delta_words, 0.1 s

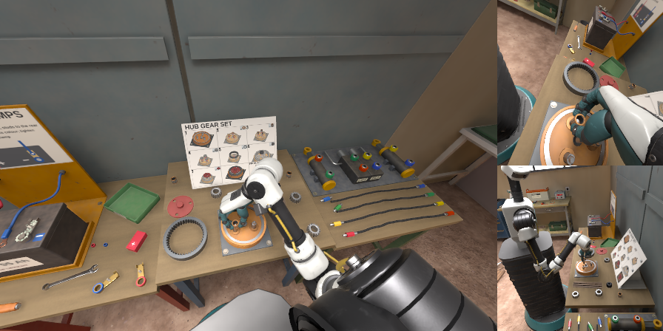R -21 571 283, 10 98 -19, -99 11 4, 14, tips 16 31 124, 24 58 125, 6 61 125, -10 43 56, -22 42 51. Base. Camera 648, 3 72 69, 100 -4 0

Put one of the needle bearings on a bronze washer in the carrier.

R near 1 tipleft 1 close 13t500515495i499496498m499491496r500499500l501500500 B500500500
